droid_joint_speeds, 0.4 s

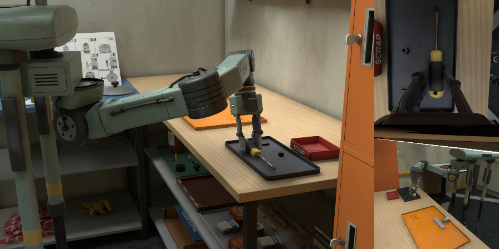R joints 36 106 -84 105 -82 104 -34, 696 91 31, 6 -25 -97, -98 -22 0, 32. Torso joints 490. Base. Camera 407 -1175 482, 8 95 -29, 100 -9 -2

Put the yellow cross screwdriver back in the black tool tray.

[-0.01, 0.00, -0.02, 0.00, -0.01, 0.00, 0.01, 0.62, 0.000, 0.000, 0.000, 0.000]
